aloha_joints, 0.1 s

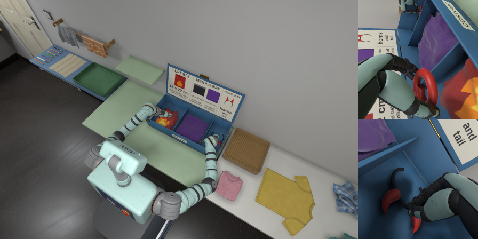R joints 52 34 -37 67 41 -68 52, 670 -246 50, 11 -13 -98, 99 1 11, 0, tips 12 36 104, 18 42 106, 4 42 105. L joints 46 26 -12 93 69 -92 -21, 609 160 167, 46 18 -87, -37 93 0, 62, tips 12 -4 105, 18 -78 105, 3 -78 105. Torso joints 262. Base. Camera -71 -363 1385, 48 28 -83, 52 -86 1
[0.800, 0.446, -0.206, 1.627, 1.208, -1.609, -0.358, 0.76, 0.012, -0.004, 0.105, 0.018, -0.078, 0.105, 0.003, -0.078, 0.105, 0.912, 0.593, -0.643, 1.177, 0.724, -1.186, 0.916, 0.00, 0.012, 0.036, 0.104, 0.018, 0.042, 0.106, 0.004, 0.042, 0.105, 0.262, 0.000, 0.000, 0.000]

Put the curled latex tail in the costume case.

[0.800, 0.446, -0.206, 1.627, 1.208, -1.609, -0.358, 0.58, 0.013, -0.014, 0.105, 0.017, -0.069, 0.106, 0.003, -0.076, 0.105, 0.897, 0.590, -0.647, 1.174, 0.722, -1.183, 0.914, 0.00, 0.013, 0.039, 0.103, 0.018, 0.041, 0.105, 0.004, 0.041, 0.105, 0.262, 0.000, 0.000, 0.000]
